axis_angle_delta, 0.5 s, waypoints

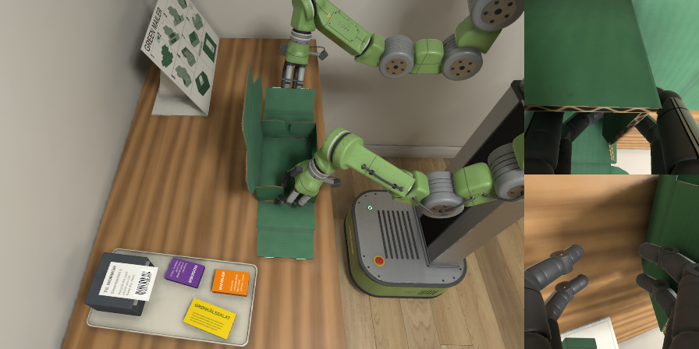R 557 -199 100, 15 35 -93, -2 94 35, 55, tips 18 -35 146, 18 35 146, -18 35 146, -18 -35 147. L 567 149 24, 45 -1 -89, 3 100 0, 0, tips 17 3 145, 18 -11 145, -18 -6 141, -18 8 142. Base. Camera 625 634 867, 1 -55 -83, -100 -2 0

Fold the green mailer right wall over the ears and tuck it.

right position: 0.3 0.0 -0.3; rotation: -1.00 0.06 0.01 0.5; gripper: 5.5; thumb: 0.0 0.0 0.0; index: 0.0 0.0 0.0; middle: 0.0 0.1 0.1; ring: 0.0 -0.1 0.0
left position: 0.1 -0.1 -1.1; rotation: -0.07 -0.99 0.13 0.4; thumb: 0.0 -0.8 -0.3; index: 0.0 1.0 -0.2; middle: 0.0 1.1 -0.5; ring: 0.0 -1.2 -0.6
base: 0.0 0.0 0.0
